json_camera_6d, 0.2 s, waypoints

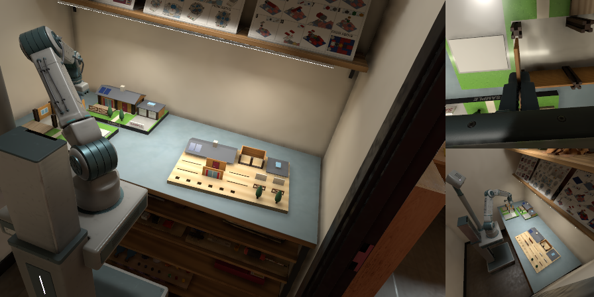R -670 -198 1405, -14 79 59, -95 -27 15, 3. Base. Camera 854, 15 -82 -55
{"arm": {"position": [-0.670, -0.198, 1.405], "rotation": [-0.278, 0.544, -0.791, -0.951, -0.273, 0.147], "gripper": 0.003}, "base": [0.000, 0.000, 0.000]}

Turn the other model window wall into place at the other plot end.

{"arm": {"position": [-0.670, -0.195, 1.406], "rotation": [-0.275, 0.543, -0.794, -0.951, -0.272, 0.143], "gripper": 0.000}, "base": [0.000, 0.000, 0.000]}
